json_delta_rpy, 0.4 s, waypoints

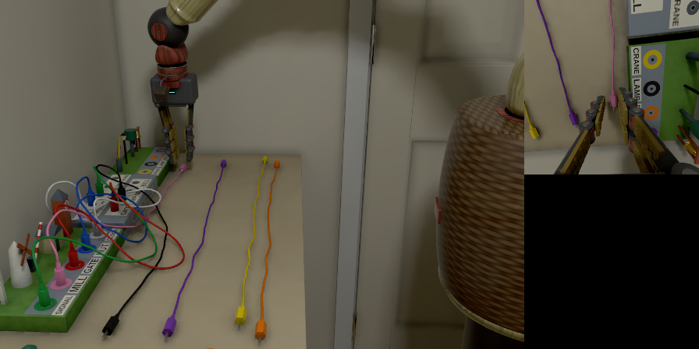R 746 -160 51, 0 -9 -100, 100 7 -1, 21. Base. Camera 342 902 433, 19 -91 -36, -98 -20 -1

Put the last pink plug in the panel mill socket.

{"arm": {"position": {"x": 3.1, "y": 0.6, "z": -29.4}, "rotation": {"roll": 0.0, "pitch": 0.0, "yaw": 0.5}}, "base": {"forward": 0.2, "left": 0.0, "turn_left": 0.0}}
